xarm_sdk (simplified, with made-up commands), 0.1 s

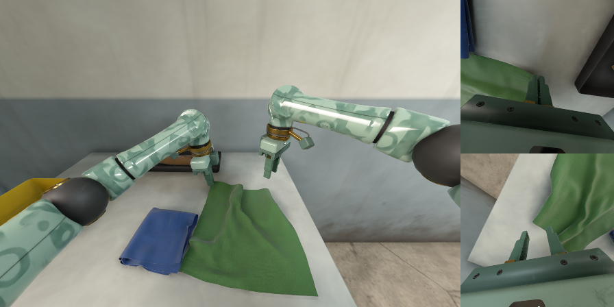R 617 -130 935, -4 4 -100, -76 64 6, 35. L 633 69 878, -1 -15 -99, 100 -9 1, 2. Base. Head 0 32. Camera 227 0 1242, 85 0 -52, 0 -100 0
right.set_servo_cartesian([617.2, -129.9, 934.7, 176.6, 0.1, -130.1])
right.set_gripper_position(273)
left.set_servo_cartesian([633.5, 69.2, 877.7, 179.6, 8.8, 84.7])
left.set_gripper_position(14)
base.move(0.0, 0.0, 0.0)
head.move(0.0, 31.6)

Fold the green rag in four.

right.set_servo_cartesian([616.9, -126.1, 932.9, 176.3, 0.4, -133.6])
left.set_servo_cartesian([634.2, 71.2, 877.9, 179.6, 9.2, 84.3])
left.set_gripper_position(35)
base.move(0.0, -0.1, 0.0)
head.move(-0.1, 31.6)
